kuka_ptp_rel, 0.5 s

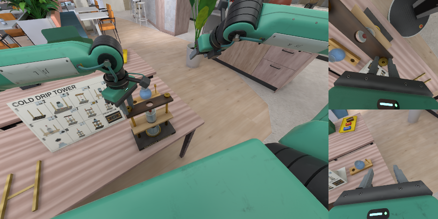R joints 143 70 -120 130 -104 73 65, 538 -331 1147, 71 -4 -71, -6 -100 0, 60. L joints 103 23 -87 115 -76 92 -41, 440 15 1031, 0 1 -100, -72 69 0, 27. Torso joints 575. Base. Camera 127 -27 1362, 61 -21 -77, -33 -94 0

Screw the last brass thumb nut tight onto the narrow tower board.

R: PTP_REL {A1 0.03, A2 0.02, A3 0.01, A4 0.09, A5 -0.02, A6 0.04, A7 0.06}
L: PTP_REL {A1 -3.82, A2 -0.44, A3 3.98, A4 0.11, A5 -2.17, A6 3.87, A7 -56.22}
L: GRIP(22.5)
